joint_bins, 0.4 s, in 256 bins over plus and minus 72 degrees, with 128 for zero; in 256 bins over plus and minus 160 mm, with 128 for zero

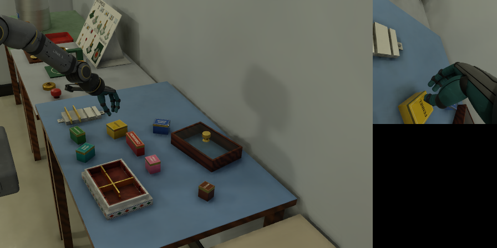R joints 18 21 31 117 -35 5 5, 522 103 80, 15 -14 -98, 84 54 5, 15, tips 12 26 104, 20 53 105, 5 53 105. Torso joints 500. Base. Camera 153 -1139 771, 41 76 -50, 89 -46 3

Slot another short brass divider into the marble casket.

51 128 67 128 86 135 207 46 128 128 128 128 128 128 128 128 128 128 128 128 128
